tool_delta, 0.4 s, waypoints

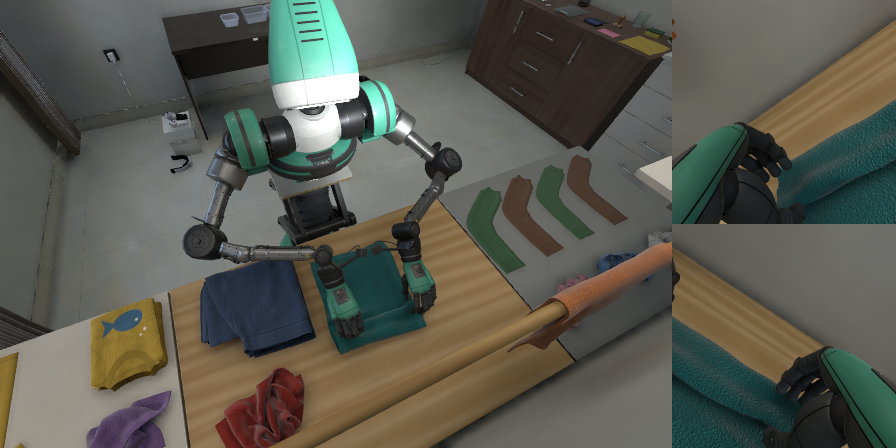R 59 890 321, 18 96 -22, 34 -27 -90, 37, tips 15 21 124, 21 73 125, 4 72 125, -12 73 121, -27 75 109. L 230 890 381, 1 96 -29, -34 27 90, 36, tips 15 -21 124, 21 -72 125, 4 -73 125, -12 -73 122, -28 -75 109. Base. Camera 1738, 1 80 61, 100 -1 0

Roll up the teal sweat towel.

R497540517555499505501t500500500i500500500m500500501r500500501l500500500 L500453519444500495501t500500500i500500500m500499500r500500500l500500500 B500500500
